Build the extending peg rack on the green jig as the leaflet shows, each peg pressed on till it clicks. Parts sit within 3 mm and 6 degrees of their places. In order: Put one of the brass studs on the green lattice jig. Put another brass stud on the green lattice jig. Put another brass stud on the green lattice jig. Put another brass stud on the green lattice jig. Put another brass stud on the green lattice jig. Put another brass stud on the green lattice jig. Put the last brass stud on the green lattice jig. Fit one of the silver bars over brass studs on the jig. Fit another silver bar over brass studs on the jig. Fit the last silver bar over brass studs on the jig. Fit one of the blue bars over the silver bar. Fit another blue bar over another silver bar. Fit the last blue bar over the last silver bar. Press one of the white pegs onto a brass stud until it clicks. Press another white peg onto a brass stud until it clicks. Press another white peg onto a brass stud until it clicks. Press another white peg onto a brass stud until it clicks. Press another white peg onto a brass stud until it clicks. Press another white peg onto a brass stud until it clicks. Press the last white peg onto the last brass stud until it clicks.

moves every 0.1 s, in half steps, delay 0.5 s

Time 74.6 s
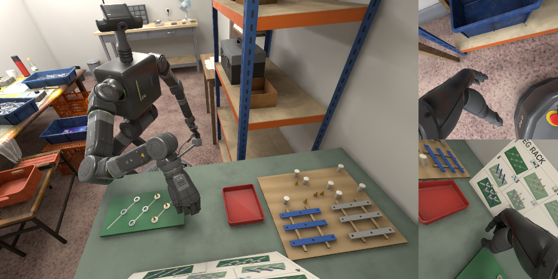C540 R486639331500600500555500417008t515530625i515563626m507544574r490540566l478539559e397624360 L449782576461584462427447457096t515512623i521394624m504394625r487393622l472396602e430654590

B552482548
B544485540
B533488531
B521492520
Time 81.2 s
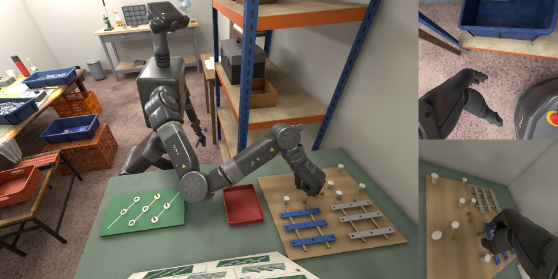C540 R576641345499600500581501441009t515530624i515564626m507544574r490540566l478539559e487625341 L464782563475584452445446436096t515512623i521394624m504394625r487393622l472396602e442654569

R500502500
R499514498
R499528498
R497532500
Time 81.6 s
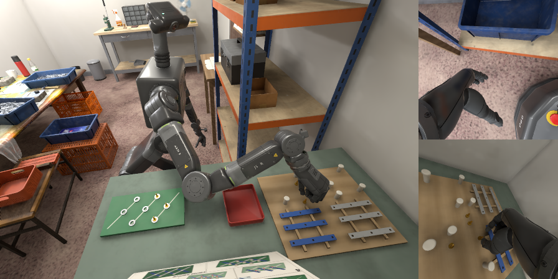C540 R578646343500600500579500439009t515530624i515564625m507544574r490540566l478539559e488627342 L464782563475584452445447436096t515512623i521394624m504394625r487393622l472396602e442654569

R500526500
R500514500
hold
hold
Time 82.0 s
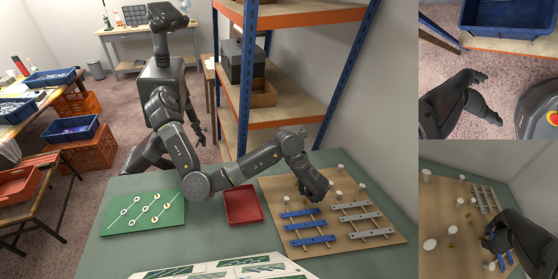C540 R578646344500600500579500439009t515530624i515564625m507544574r490540566l478539559e487627342 L464782563475584452445447436096t515512623i521394624m504394625r487393622l472396602e442654569

hold
hold
Rt501502500i500499500
Rt500504500i500497500
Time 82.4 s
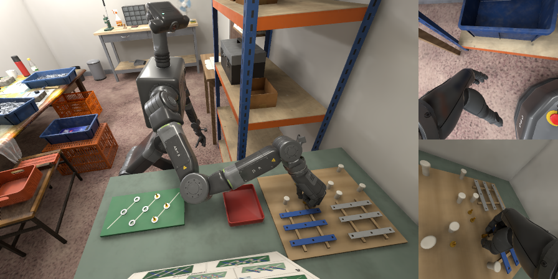C540 R578651343500600500579500439009t515530624i515564625m507544574r490540566l478539559e486629342 L464782563475584452445447436096t515512623i521394624m504394625r487393622l472396602e442654569

hold
Rt500503500i500497500
Rt500503500i500497500
Rt500503500i500497500
Rt500503500i500497500
Rt500503500i500496500
Rt500503500
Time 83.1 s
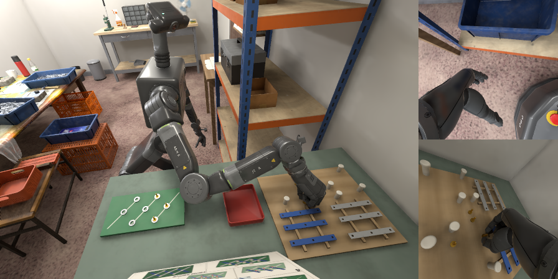C540 R578652343500600500579500439003t515534624i516561625m507544574r490540566l478539559e486629342 L464782563475584452445447436096t515512623i521394624m504394625r487393622l472396602e442654569

Rt500503500i501496500
Ri501496500
Rt500500499i500499500
R500498500i500500499m500500499r500500499l501500499
R500494500
R500486500t500502500i500499500
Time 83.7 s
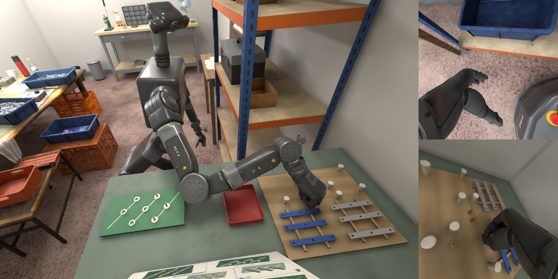C540 R578652343500600500579500439000t515538624i516556625m507544574r490540566l478539559e486629342 L464782563475584452445447436096t515512623i521394624m504394625r487393622l472396602e442654569

R501478502r500500499
R501472502m500499499
R497462502500498500500t500501500
R490450507500496500500i500498499e502478489
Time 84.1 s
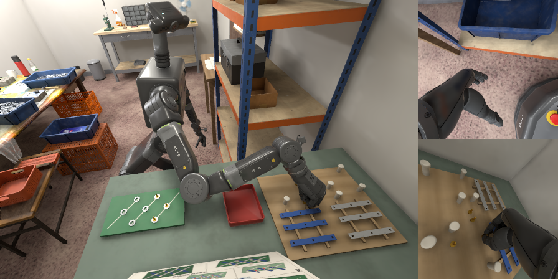C540 R578652343500600500579500439000t515538624i516555626m507544574r490540566l479539559e486629342 L464782563475584452445447436096t515512623i521394624m504394625r487393622l472396602e442654569

R468450521500490500500
R443460534501484502500t500502500
R429478542501482502500
R428490543500482500500
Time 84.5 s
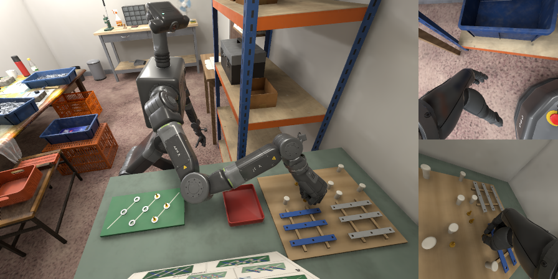C540 R578648343500600500579500439000t515538624i516556626m507544573r490540565l479539558e487628342 L464782563475584452445447436096t515512623i521394624m504394625r487393622l472396602e442654569

R437498539500484500500
R449500532501486502500
R470500520
hold
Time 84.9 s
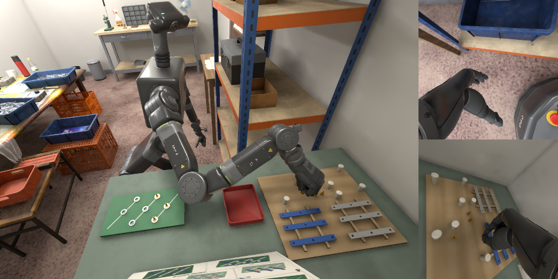C540 R573640347500600500582500443000t515538624i516555625m507543572r490540565l479539558e484624339 L464782563475584452445446436096t515512623i521394624m504394625r487393622l472396602e442654569

hold
hold
B499500499
B495502493
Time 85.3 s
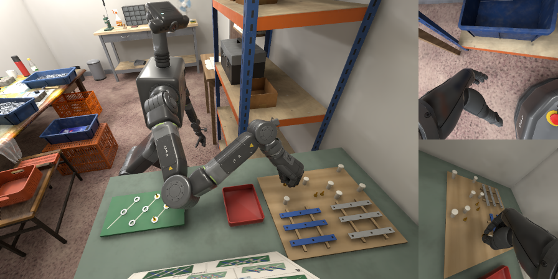C540 R560639354501600500588499452000t515538625i516555625m507543572r490540565l479539558e474622334 L464782563475584451445447436096t515512623i521394624m504394625r487393622l472396602e442654569

B487505481
B478509465
B469513452
B461517441
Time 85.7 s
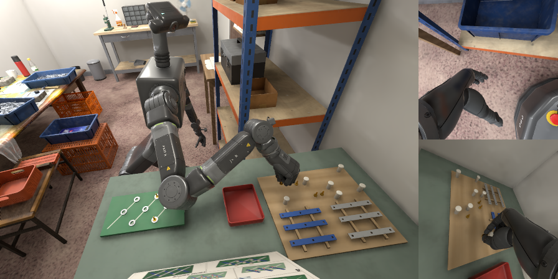C540 R559639355500600500589500454000t515538625i516555625m507543572r490540565l479539558e473622334 L464782563475584452445447436096t515512623i521394624m504394625r487393622l472396602e442654569

B455519433
B452521426
B450523422
B451523423
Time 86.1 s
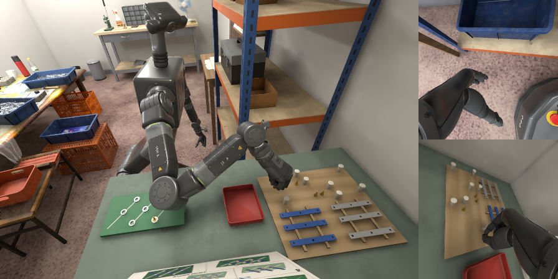C540 R549639350499600500586501449000t515538625i516555625m507543572r490540565l479539558e461622334 L465782563472584453442446439096t515512623i521394624m504394625r487393622l472396602e443654571

B453521426
B456519431
B462517441
B468514452
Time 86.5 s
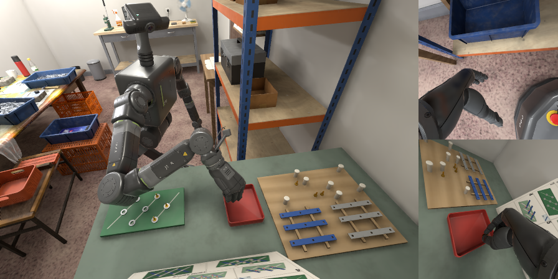C540 R508639340500600500575501434000t515538625i516555625m507543572r490540565l479539558e419622340 L465782565464584459431447451096t515512623i521394624m504394625r487393622l472396602e446654576

B477509465
B487505479
R504502495
hold
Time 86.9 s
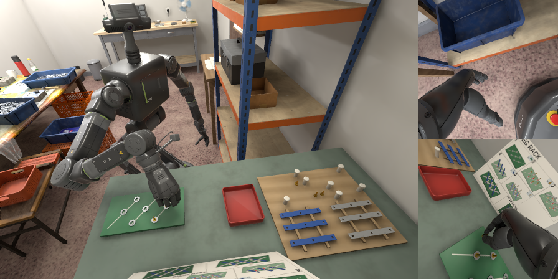C540 R460638338500600500559500419000t515538625i516555625m507543572r490540565l479539558e374622357 L467782566456584467422447467096t515512623i521394624m504394625r487393622l472396602e451654582

hold
hold
hold
hold
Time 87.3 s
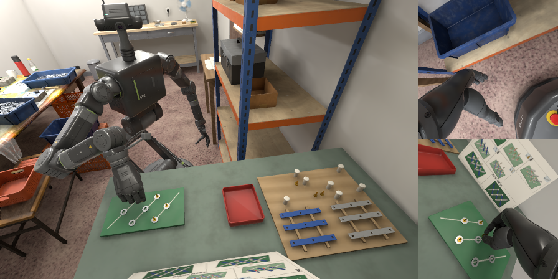C540 R436638342500600500550500413000t515538625i516555625m507543572r490540565l479539558e353622369 L468782567453584472419447476096t515512623i521394624m504394625r487393622l472396602e454654584

hold
hold
R500518496
R498536495
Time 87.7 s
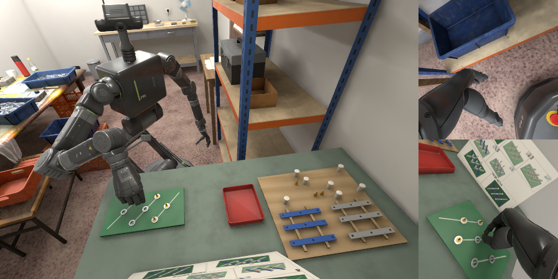C540 R437639341500600501550501413000t515538625i516555625m507543572r490540565l479539558e352622369 L469782567453584473419446476096t515512623i521394624m504394625r487393622l472396602e454654584

R498546495
R499540497
R501530498
R502522501
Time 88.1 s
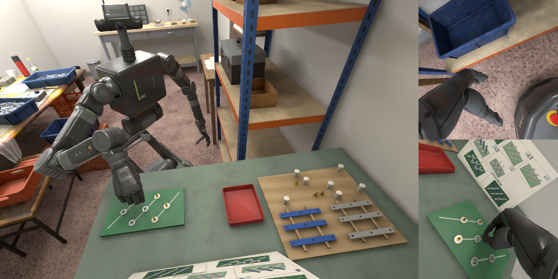C540 R436639341500600500550500413000t515538625i516555625m507543572r490540565l479539558e352622369 L468782567453584473419447476096t515512623i521394624m504394625r487393622l472396602e454654584

R502514501
hold
hold
hold
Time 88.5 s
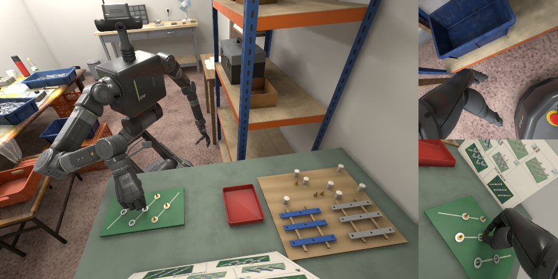C540 R436646340500600500550501413000t515538625i516555625m507543572r490540565l479539558e350624371 L468782567453584473419447476096t515512623i521394624m504394625r487393622l472396602e454654584

R499500497
R497500497
hold
hold
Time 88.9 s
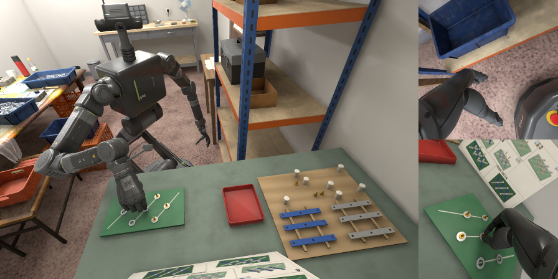C540 R436649340500600500550500413000t515538625i516555625m507543572r490540565l479539558e349625372 L468782567453584473419447476096t515512623i521394624m504394625r487393622l472396602e454654584

hold
R502502501
R502504501
hold
R502504501
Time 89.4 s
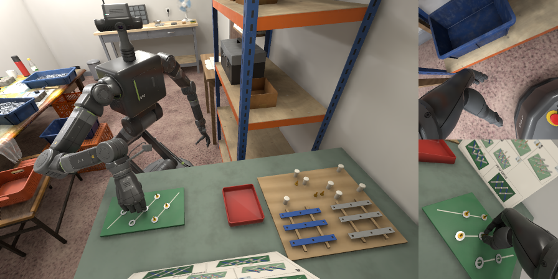C540 R435649340500600500550500413000t515538625i516555625m507543572r490540565l479539558e349625372 L468782567453584473419447476096t515512623i521394624m504394625r487393622l472396602e454654584

R500506500
R500508500
Ri500499500
hold
Ri500499500
hold
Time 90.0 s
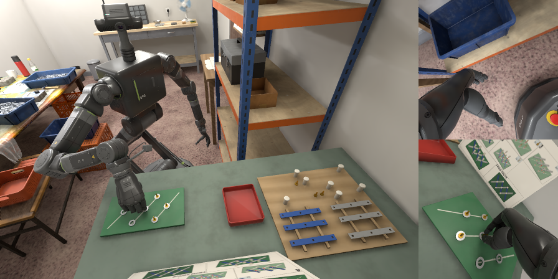C540 R435650340500600500550500413000t515538625i516555625m507543572r490540565l479539558e348625372 L468782567453584473419447476096t515512623i521394624m504394625r487393622l472396602e454654584

hold
Ri500501500
Rt500496500i499504500m500500501r500500501
Rt500492500i499509500m500500502l500500501
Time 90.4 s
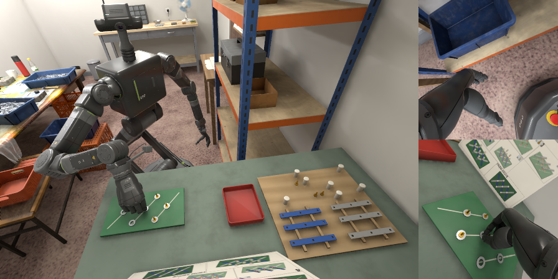C540 R435651340500600500550500413000t515540624i516554625m507543572r490540565l479539558e348625372 L468782567453584473419447476096t515512623i521394624m504394625r487393622l472396602e454654584

Rt500491500i499509500r500500501
Rr500500501
hold
hold
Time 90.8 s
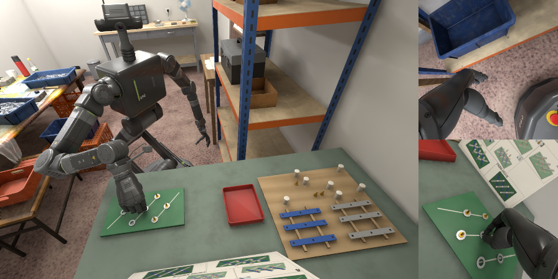C540 R435651340500600500550500413000t515539624i516554625m507543572r490540565l479539558e348625372 L468782567453584473419447476096t515512623i521394624m504394625r487393622l472396602e454654584

hold
R503492499
R503480499
R502466501
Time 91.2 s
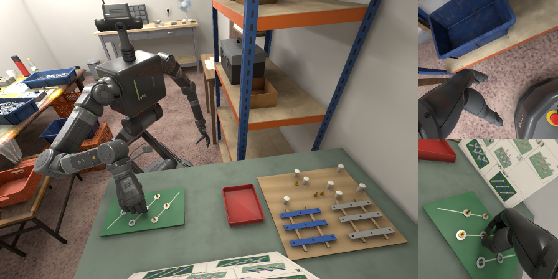C540 R435651340500600500550500413007t515531624i515563625m507543574r490540566l479539559e348625372 L468782567453584473419447476096t515512623i521394624m504394625r487393622l472396602e454654584

R502454501
R502450501
R501454498
R500468500
R500482500
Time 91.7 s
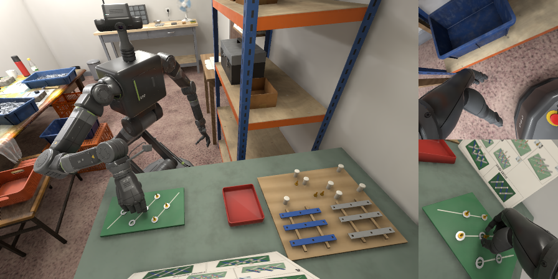C540 R435649340500600500550500413008t515530624i515563625m507543574r490540566l479539559e349625372 L468782567453584473419447476096t515512623i521394624m504394625r487393622l472396602e454654584

R502494501
hold
hold
R498520495
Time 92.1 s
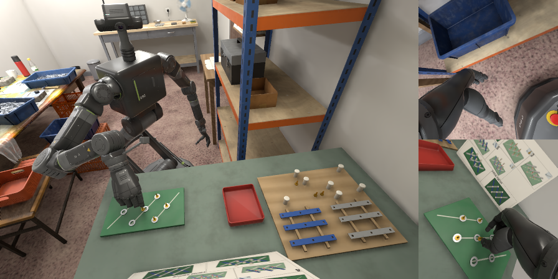C540 R435640340500600500550500413008t515530624i515563625m507543574r490540566l479539559e350622370 L468782567453584473419447476096t515512623i521394624m504394625r487393622l472396602e454654584

R492538493
R492550493
R495544496
R501536498
R502526501
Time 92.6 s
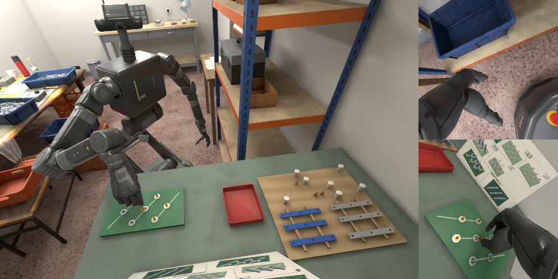C540 R435639340500600500550500413008t515530624i515563625m507543574r490540566l479539559e351622369 L468782567453584473419447476096t515512623i521394624m504394625r487393622l472396602e454654584

hold
R502504501
hold
hold
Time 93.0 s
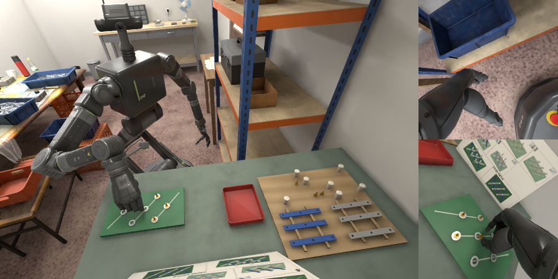C540 R434647339500600500550501413008t515530624i515563625m507543574r490540566l479539559e348623372 L468782567453584473419447476096t515512623i521394624m504394625r487393622l472396602e454654584

Rt500505500i500496500
hold
Rt500505500i500496500
Rt500504500i501496500
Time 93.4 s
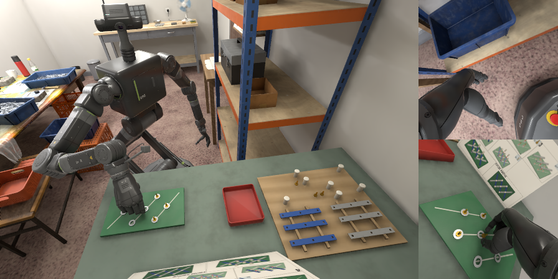C540 R434650339500600500550500413008t515530624i515563625m507543574r490540566l479539559e347625372 L468782567453584473419447476096t515512623i521394624m504394625r487393622l472396602e454654584

Rt500504500i501496500
Rt500504500i501496500
Rt500504500i500496500
Rt500501500i500499500
Rt500501499m500500499r500500499
R501496498l500500499
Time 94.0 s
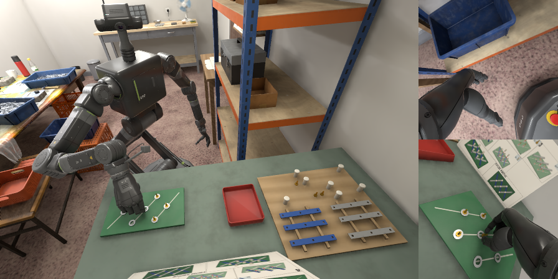C540 R434650339500600500550500413000t515536624i516559625m507543574r490540566l479539559e347625372 L468782567453584473419447476096t515512623i521394624m504394625r487393622l472396602e454654584

R506494500
R513494505i500498499m500500499r500500499
R517498506
hold
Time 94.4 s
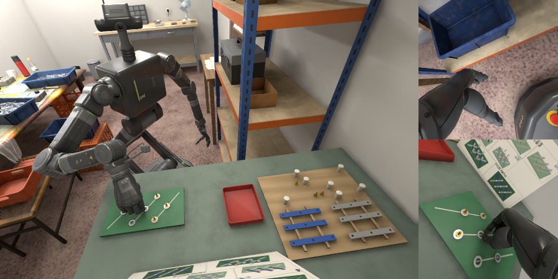C540 R434650339500600500550500413000t515538625i516556626m507543574r490540566l479539559e347625372 L468782567453584473419447476096t515512623i521394624m504394625r487393622l472396602e454654584

Ri500499500
hold
Rt500502500
R502500501
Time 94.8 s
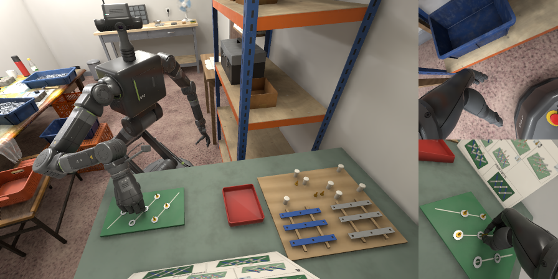C540 R435649340500600500550500413000t515538624i516556626m507543573r490540565l479539559e348625372 L468782567453584473419447476096t515512623i521394624m504394625r487393622l472396602e454654584

R501500503
R500502504
R499500504
hold
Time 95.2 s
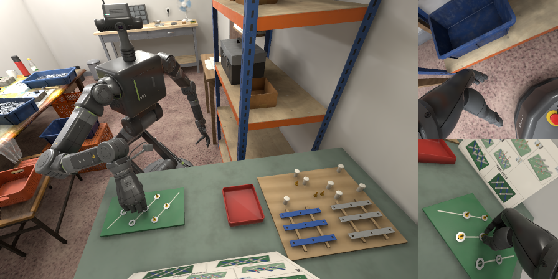C540 R436649340500600500550500413000t515538624i516556626m507543573r490540565l479539558e349625372 L468782567453584473419447476096t515512623i521394624m504394625r487393622l472396602e454654584

hold
hold
R503500499
hold
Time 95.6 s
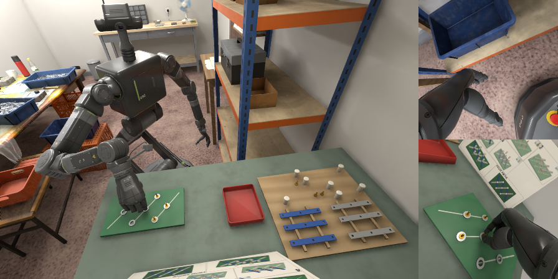C540 R436649341500600500550500413000t515538624i516556626m507543573r490540565l479539558e349626372 L468782567453584473419447476096t515512623i521394624m504394625r487393622l472396602e454654584

hold
hold
R503500499
hold
R503502499
hold
R502504501
R502506501
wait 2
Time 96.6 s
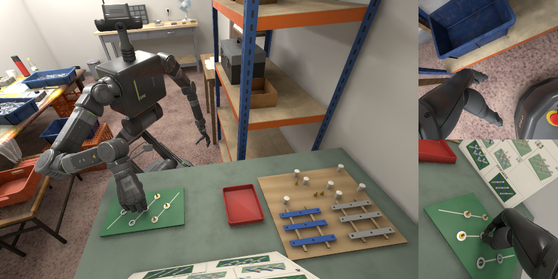C540 R436650341500600500550500413000t515538624i516556626m507543573r490540565l479539558e349626372 L468782567453584473419447476096t515512623i521394624m504394625r487393622l472396602e454654584

Ri500498499
hold
hold
Rt500501500i500499500
